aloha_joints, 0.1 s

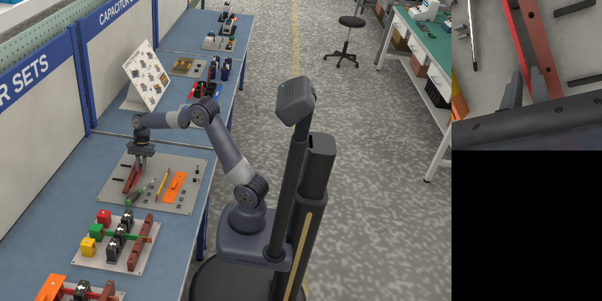R joints 21 44 67 14 75 -116, 559 -135 830, 0 25 -97, 100 1 0, 15. Torso joints 361. Base. Camera 87 1188 1945, 6 -81 -58, -99 -13 8
[0.368, 0.774, 1.171, 0.247, 1.302, -2.024, 0.14, 0.361, 0.000, 0.000, 0.000]

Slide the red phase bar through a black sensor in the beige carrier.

[0.368, 0.778, 1.177, 0.248, 1.292, -2.026, 0.14, 0.361, 0.000, 0.000, -0.001]
